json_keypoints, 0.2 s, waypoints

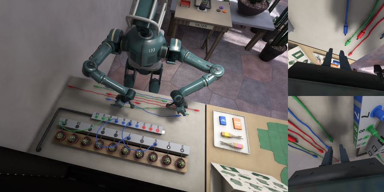R 416 -139 880, 1 -56 -83, 98 -14 11, 22. L 395 382 900, 11 52 -84, -99 3 -12, 22. Base. Camera 897 107 1919, -49 -4 -87, -18 98 6
{"right": {"points": [415.0, -71.8, 979.3, 395.7, -136.1, 877.7, 437.0, -141.9, 882.1]}, "left": {"points": [381.1, 319.7, 1001.1, 373.8, 383.1, 897.3, 415.9, 381.8, 902.3]}, "base": [0.0, 0.0, 0.000]}

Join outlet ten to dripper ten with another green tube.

{"right": {"points": [406.8, -74.2, 960.5, 384.9, -151.7, 869.0, 426.7, -154.5, 871.0]}, "left": {"points": [358.7, 321.8, 970.5, 350.3, 400.2, 877.6, 392.5, 396.1, 880.1]}, "base": [0.1, 0.1, 0.000]}
